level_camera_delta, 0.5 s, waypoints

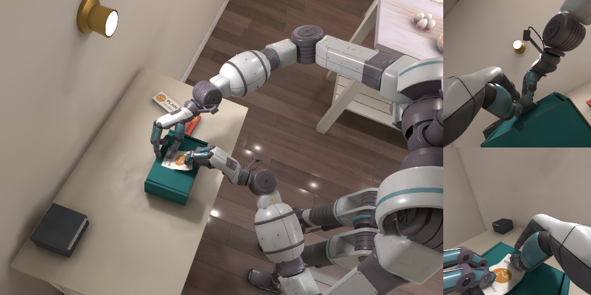R 3 1005 579, -9 69 -72, -97 -23 -10, 5, tips 23 41 153, 24 77 155, 9 54 93. L 97 989 554, -81 56 18, 54 83 -13, 0, tips 22 -49 152, 30 -66 154, 6 -65 154. Base. Camera 1112, 17 84 52, 98 -20 0

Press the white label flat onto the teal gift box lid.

R500505500500500500504t496496500i500500500m500500500 L490507503486499455502t500504500i500495500m500495499 B500500500
